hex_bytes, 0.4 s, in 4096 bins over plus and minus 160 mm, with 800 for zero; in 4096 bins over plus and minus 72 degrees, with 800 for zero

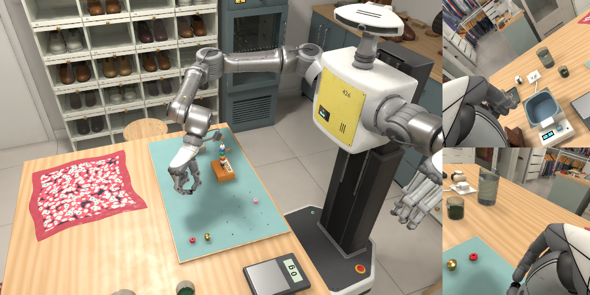R -101 790 771, 21 94 -27, -76 -1 -65, 2, tips 18 38 123, 19 64 124, 7 48 70, -11 45 62. L 371 473 431, 0 100 0, 92 0 40, 104, tips 9 10 133, 25 -112 135, 6 -113 135, -11 -113 131. Base. Camera 888, 0 62 78, 100 1 0

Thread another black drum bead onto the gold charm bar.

6124845827D07FF883FFF8008008008008008008008008008008008007FF801801800800800000800800800800800800800800800800800800800800800
